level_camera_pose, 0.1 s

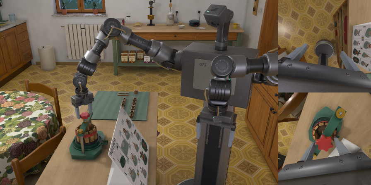R -313 718 1266, 0 100 0, 77 0 64, 63. L 277 593 842, 1 100 0, -88 1 47, 110. Base. Camera 932, -1 42 91, 100 2 0
R422680567500600500577500564063 L569648461501600500412501547110 B500500500

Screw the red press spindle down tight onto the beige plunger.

R422680567500600500577500564046 L569648460
